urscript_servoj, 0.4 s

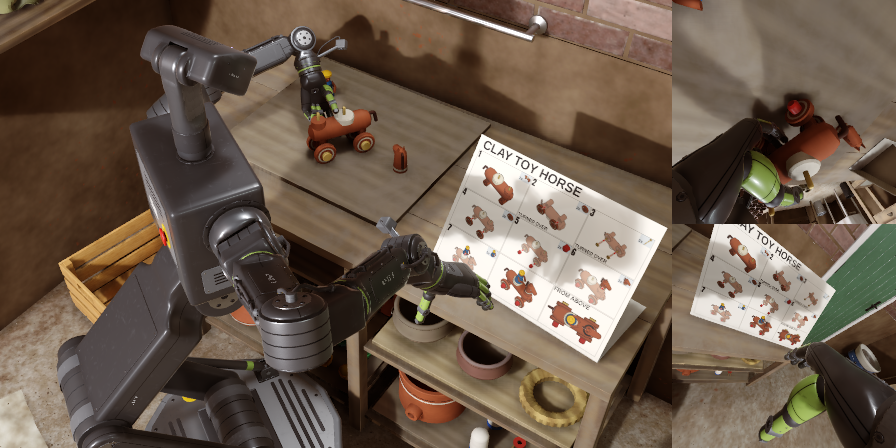R joints 19 118 -24 138 77 -42 52, 354 -347 197, 0 0 -100, 100 0 0, 96, tips 15 -12 123, 21 106 124, 4 106 125, -13 107 122, -28 104 102. L joints 33 58 -20 70 104 -101 86, 447 361 100, -4 -99 -14, -2 -14 99, 67, tips 15 -5 124, 24 -88 126, 6 -88 125, -10 -40 63, -21 -39 58. Torso joints 351. Base. Camera -204 -1163 1359, 28 66 -70, 91 -41 -3
servoj([0.3348, 2.0648, -0.4118, 2.4072, 1.3375, -0.7258, 0.9156]) # right
rq_move(0) # right
set_thumb([0.015, -0.012, 0.123]) # right
set_index([0.021, 0.106, 0.124]) # right
set_middle([0.004, 0.106, 0.125]) # right
set_ring([-0.013, 0.107, 0.122]) # right
set_little([-0.028, 0.104, 0.102]) # right
servoj([0.5748, 1.0142, -0.3465, 1.2163, 1.8195, -1.7545, 1.5074]) # left
rq_move(76) # left
set_thumb([0.015, -0.005, 0.124]) # left
set_index([0.024, -0.088, 0.126]) # left
set_middle([0.006, -0.088, 0.125]) # left
set_ring([-0.010, -0.040, 0.063]) # left
set_little([-0.021, -0.039, 0.058]) # left
set_torso([0.351])
set_base([0.000, 0.000, 0.0000])

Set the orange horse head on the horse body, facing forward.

servoj([0.3349, 2.0649, -0.4121, 2.4066, 1.3379, -0.7255, 0.9147]) # right
servoj([0.7429, 0.9918, -0.4001, 1.0127, 1.7186, -1.8571, 1.3169]) # left
rq_move(135) # left
set_thumb([0.015, -0.015, 0.124]) # left
set_index([0.024, -0.077, 0.126]) # left
set_middle([0.006, -0.078, 0.126]) # left
set_ring([-0.010, -0.040, 0.066]) # left
set_little([-0.021, -0.039, 0.059]) # left
set_base([0.000, 0.000, 0.0001])
